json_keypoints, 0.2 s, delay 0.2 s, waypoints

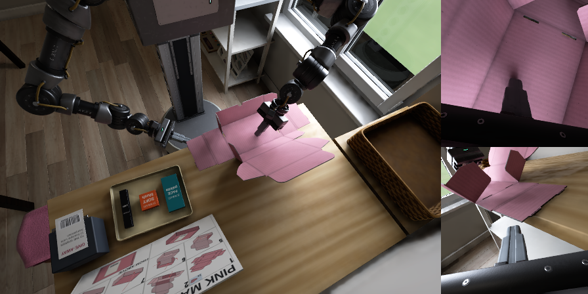R 400 -145 -18, 61 76 -22, 78 -63 0, 0. L 501 130 18, 10 -49 -87, -98 -19 -1, 0. Base. Camera 796 -209 720, -38 22 -90, 42 91 4
{"right": {"points": [327.0, -236.5, 9.0, 392.6, -139.1, -17.8, 408.2, -151.6, -17.8]}, "left": {"points": [488.7, 188.9, 122.0, 491.0, 128.3, 18.0, 510.6, 132.1, 18.1]}, "base": [0.0, 0.0, 0.000]}

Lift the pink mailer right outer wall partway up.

{"right": {"points": [339.6, -223.3, 85.9, 400.4, -130.2, 39.6, 416.3, -142.8, 39.6]}, "left": {"points": [487.1, 188.3, 114.4, 488.7, 128.1, 10.1, 508.4, 132.1, 10.1]}}
